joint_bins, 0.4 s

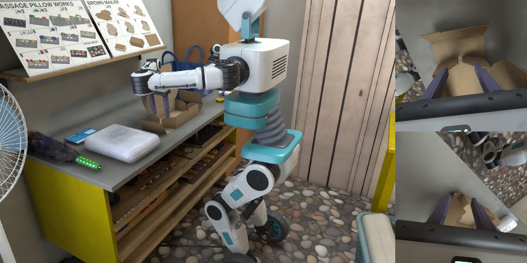R joints 76 66 -76 111 105 -74 6, 418 -206 109, 0 46 -89, -58 72 37, 54. L joints 84 34 -87 94 89 -83 -27, 489 111 77, 1 -15 -99, 100 6 1, 70. Torso joints 282. Base. Camera -455 1198 624, 50 -76 -42, -84 -55 -2

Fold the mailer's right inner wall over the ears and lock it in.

107 151 131 117 142 166 131 121 128 128 128 128 128 128 128 140 128 128 128 128
